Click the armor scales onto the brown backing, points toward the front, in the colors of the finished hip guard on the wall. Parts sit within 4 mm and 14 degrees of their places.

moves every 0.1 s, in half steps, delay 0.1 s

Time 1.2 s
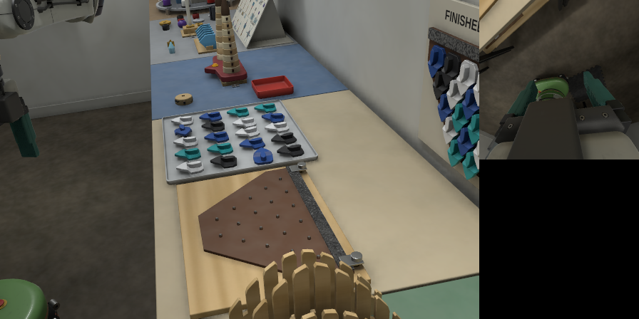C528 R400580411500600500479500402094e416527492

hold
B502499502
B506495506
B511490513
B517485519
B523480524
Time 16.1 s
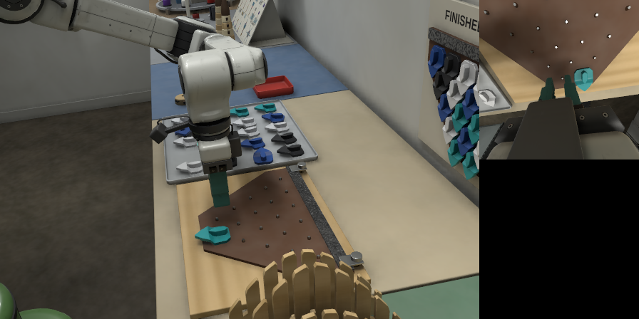C528 R475614439500600499516499401023e450558522

R500496630502498500500e427490597
R500500630e424490585
R498502630e423488575
R500504632e423490565
R500508630e428490553
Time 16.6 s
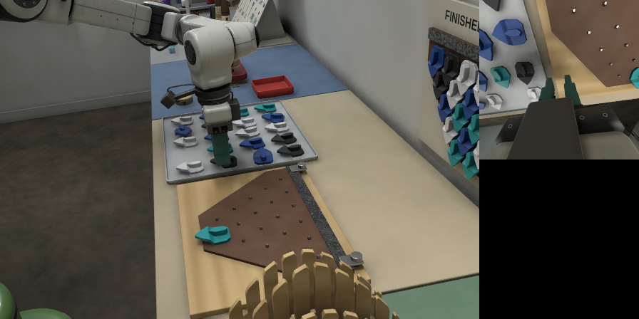C528 R476614474500600500516500401023e426553548

R500510624e438492537
R499514612500498500500e453496524
R498514584
R500510554
R499504524
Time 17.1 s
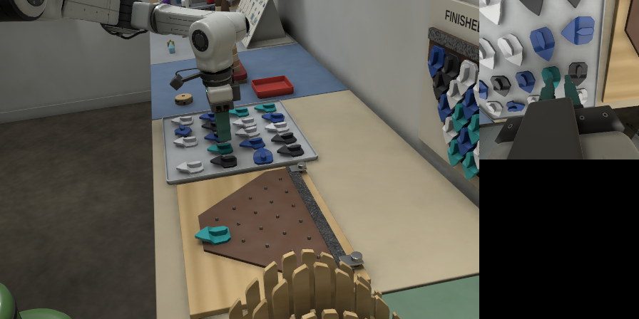C528 R476617503500600500517499401023e407549558

R498502508
hold
hold
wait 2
R500500498
hold
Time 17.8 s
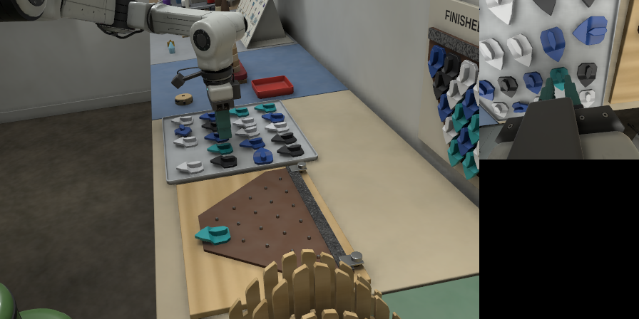C528 R476618505500600500517500402023e406549558

hold
R498498498
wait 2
R496516500
R496534500
R496536500
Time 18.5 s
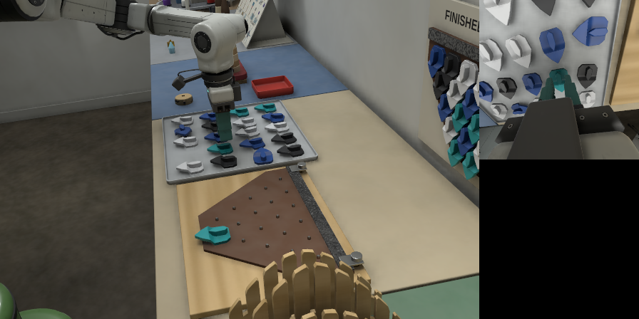C528 R476621505500600500517500402023e406551558

R498526500500498500477
R498518500
R498510500
R498504500
hold
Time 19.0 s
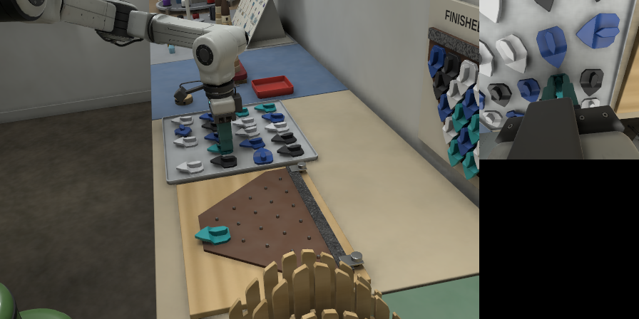C528 R476626505500600500518500402012e405554557

hold
hold
hold
hold
hold
R498484500
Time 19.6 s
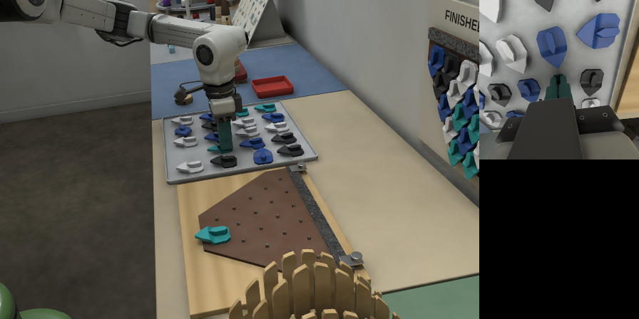C528 R476626505500600500518500402006e405554557

R496466494
R495450470
R497444442e577490474
R496452410500502500500e598498460
R493468388e609514443
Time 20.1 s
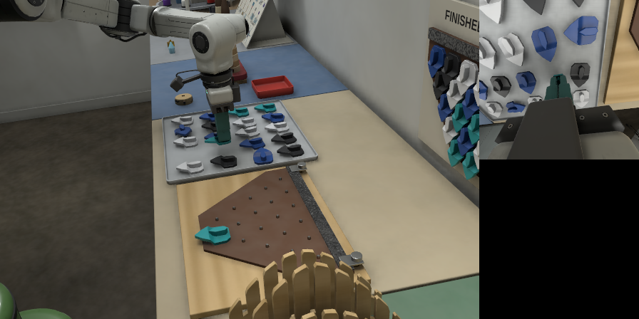C528 R476615497500600500518500402006e414549555

R492484375e611526429
R492490375
R492494375500502500500
R492498373
R492502373e589526400
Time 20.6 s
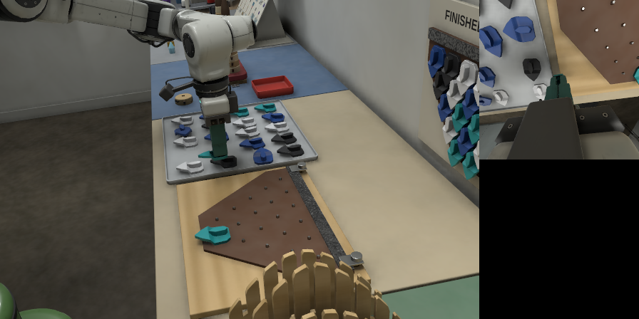C528 R475611465500600500517500401006e439555537

R490508373e581522396
R491510381e565522397
R491512395500502500500e548522406
R492512422e531518429
R494510450
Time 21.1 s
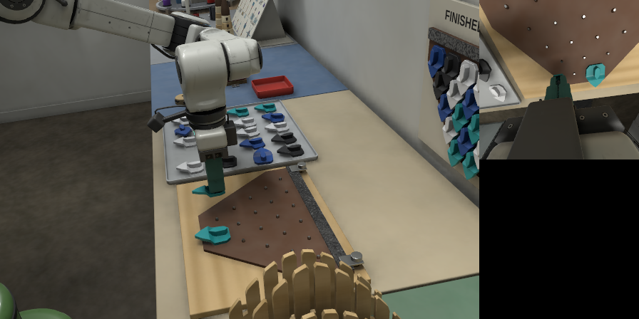C528 R473614435500600501516501401006e455558513

R495506476
hold
hold
R496498498
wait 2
R496516496
